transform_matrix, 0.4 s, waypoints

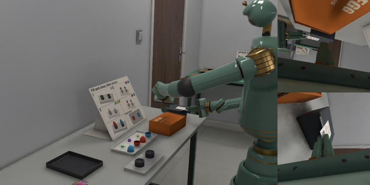R 484 -204 76, 96 -10 -27, 27 -4 96, 5. L 561 -42 134, 7 -78 -62, 100 9 0, 0. Base. Camera -41 1618 650, 42 -87 -24, -90 -44 2
right matrix: 0.107 0.272 0.956 0.484 0.994 -0.043 -0.099 -0.204 0.014 0.961 -0.275 0.076; gripper: 0.005
left matrix: -0.057 0.996 0.067 0.561 0.615 0.088 -0.784 -0.042 -0.787 -0.004 -0.617 0.134; gripper: 0.000
base: 0.000 0.000 0.000

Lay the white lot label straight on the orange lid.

right matrix: 0.106 0.276 0.955 0.484 0.994 -0.044 -0.097 -0.205 0.016 0.960 -0.279 0.076; gripper: 0.000
left matrix: -0.060 0.996 0.069 0.562 0.606 0.092 -0.790 -0.042 -0.793 -0.005 -0.609 0.133
